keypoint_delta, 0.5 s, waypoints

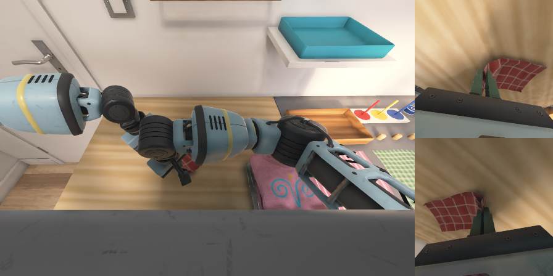R -98 453 207, 2 99 16, -65 13 -75, 3. L -172 452 272, 21 98 -1, 63 -13 76, 8. Base. Head 0 55. Camera 533, 0 82 57, 100 0 0

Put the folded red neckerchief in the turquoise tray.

R576356574514487533521492541 L573355573515488537524496545 B500500500
